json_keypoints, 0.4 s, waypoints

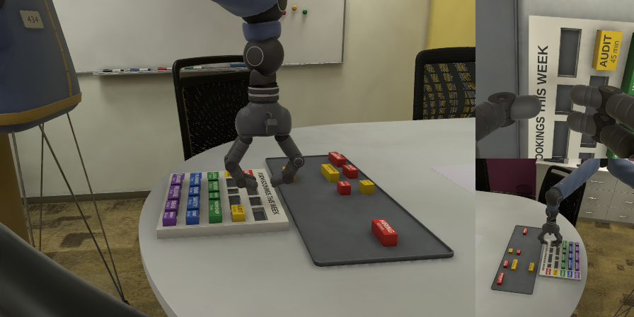R 714 -297 60, -1 0 -100, -99 -11 1, 27, tips 0 -25 159, 15 24 160, -15 24 160. Base. Camera 691 -1073 359, -4 96 -29, 100 3 -3
{"arm": {"points": [714.9, -296.7, 180.3, 736.9, -294.5, 60.1, 690.3, -299.4, 60.6], "thumb": [0.0, -25.4, 158.7], "index": [15.2, 23.9, 160.1], "middle": [-15.2, 23.9, 160.4]}, "base": [0.0, 0.0, 0.000]}

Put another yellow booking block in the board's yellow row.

{"arm": {"points": [823.2, -173.4, 180.0, 845.9, -170.8, 59.9, 799.0, -176.1, 60.1], "thumb": [0.0, -25.3, 158.7], "index": [15.2, 23.6, 160.0], "middle": [-15.2, 23.6, 160.3]}}
